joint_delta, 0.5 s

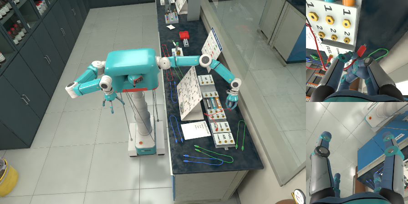R joints 90 43 -52 103 102 -110 -8, 401 -120 1186, 0 0 -100, 0 100 0, 126, tips 0 -73 123, 72 0 123, 0 72 123, -72 0 123. L joints 40 98 -83 51 -25 58 85, 335 769 961, 36 -13 -92, -74 56 -37, 0, tips 0 -16 98, 7 0 124, 0 16 74, -8 0 124. Torso joints 511. Base. Camera 1345 229 2226, -67 -5 -74, 3 100 -8

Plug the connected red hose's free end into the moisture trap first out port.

R500500500500500500499500t500500500 L297598557659936457321500t500492487i491500495m500502505r509500495
